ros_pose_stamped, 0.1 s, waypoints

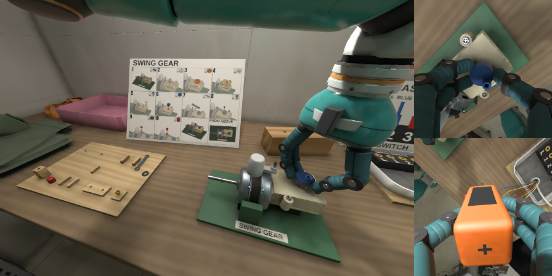R 341 -334 318, 2 1 -100, 67 -75 1, 36, tips 0 -26 145, 12 26 146, -12 27 146. L 381 -150 102, 2 0 -100, -82 -57 -1, 21, tips 0 19 145, 12 -19 146, -12 -19 146. Base. Head 5 32. Camera 197 8 288, 84 8 -53, 9 -100 0
right_pose: {position: {x: 0.3410, y: -0.3338, z: 0.3182}, orientation: {x: 0.934, y: 0.357, z: 0.012, w: 0.002}}
right_gripper: {position: 0.0355}
right_thumb: {thumb_x: 0.0000, thumb_y: -0.0258, thumb_z: 0.1447}
right_index: {index_x: 0.0115, index_y: 0.0265, index_z: 0.1463}
right_middle: {middle_x: -0.0115, middle_y: 0.0271, middle_z: 0.1463}
left_pose: {position: {x: 0.3808, y: -0.1496, z: 0.1019}, orientation: {x: -0.885, y: 0.465, z: -0.007, w: 0.004}}
left_gripper: {position: 0.0209}
left_thumb: {thumb_x: 0.0000, thumb_y: 0.0194, thumb_z: 0.1453}
left_index: {index_x: 0.0115, index_y: -0.0187, index_z: 0.1465}
left_middle: {middle_x: -0.0115, middle_y: -0.0186, middle_z: 0.1464}
base: {forward: 0.0000, left: 0.0000, turn_left: 0.000}
head: {pan: 0.094, tilt: 0.560}

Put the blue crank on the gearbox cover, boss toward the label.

right_pose: {position: {x: 0.3406, y: -0.3336, z: 0.3187}, orientation: {x: 0.934, y: 0.357, z: 0.012, w: 0.002}}
right_gripper: {position: 0.0206}
right_thumb: {thumb_x: 0.0000, thumb_y: 0.0036, thumb_z: 0.1320}
right_index: {index_x: 0.0115, index_y: 0.0021, index_z: 0.1384}
right_middle: {middle_x: -0.0115, middle_y: 0.0031, middle_z: 0.1383}
left_pose: {position: {x: 0.3807, y: -0.1496, z: 0.1015}, orientation: {x: -0.885, y: 0.465, z: -0.004, w: 0.001}}
left_gripper: {position: 0.0169}
left_thumb: {thumb_x: 0.0000, thumb_y: 0.0184, thumb_z: 0.1448}
left_index: {index_x: 0.0115, index_y: -0.0181, index_z: 0.1459}
left_middle: {middle_x: -0.0115, middle_y: -0.0180, middle_z: 0.1459}
base: {forward: 0.0000, left: 0.0003, turn_left: 0.000}
head: {pan: 0.081, tilt: 0.543}
